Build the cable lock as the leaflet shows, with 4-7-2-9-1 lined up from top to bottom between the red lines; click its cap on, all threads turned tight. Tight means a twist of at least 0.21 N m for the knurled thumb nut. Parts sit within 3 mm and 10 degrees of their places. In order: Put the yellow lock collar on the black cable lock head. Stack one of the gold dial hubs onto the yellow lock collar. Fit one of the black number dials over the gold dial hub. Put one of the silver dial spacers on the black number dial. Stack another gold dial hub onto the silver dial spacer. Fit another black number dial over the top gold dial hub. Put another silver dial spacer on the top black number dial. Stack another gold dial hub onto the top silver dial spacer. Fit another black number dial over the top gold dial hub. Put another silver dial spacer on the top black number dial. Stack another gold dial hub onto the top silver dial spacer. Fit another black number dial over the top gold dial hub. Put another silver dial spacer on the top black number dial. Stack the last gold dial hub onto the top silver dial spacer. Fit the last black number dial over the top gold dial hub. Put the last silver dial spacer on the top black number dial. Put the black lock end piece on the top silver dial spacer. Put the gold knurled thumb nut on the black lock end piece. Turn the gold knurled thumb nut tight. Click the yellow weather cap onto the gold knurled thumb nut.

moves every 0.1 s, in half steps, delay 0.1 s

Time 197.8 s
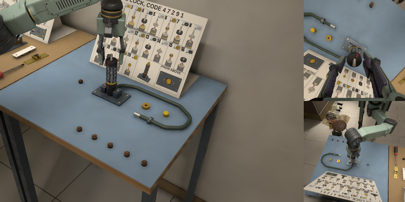C538 R480632476500600500400500505050e399604452

R501462498500486500500
R504458498500476500500
R521464490500464500500
R538476483500452500500
R554496474500436500500
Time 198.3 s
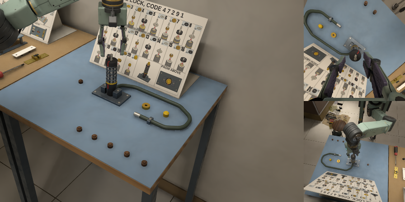C538 R483622475500600499402500483050e406598448

R563516470502424501500
R560534473502418501500
R553548475501412498500
R542558480501412498500
R536564483501414498500
